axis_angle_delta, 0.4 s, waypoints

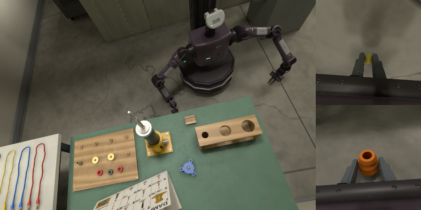R 452 -446 43, 89 -9 -45, -10 -99 0, 43. L 331 515 44, 11 -40 -91, 96 28 0, 15. Base. Camera 1010 -427 1745, -44 -8 -89, 25 94 -21

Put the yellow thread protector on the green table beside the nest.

right position: 0.1 0.0 11.7; rotation: 0.32 -0.58 0.75 0.2; gripper: 3.3
left position: 0.0 0.0 11.6; rotation: -0.81 -0.49 -0.33 0.1; gripper: 0.0
base: 0.0 0.0 0.0
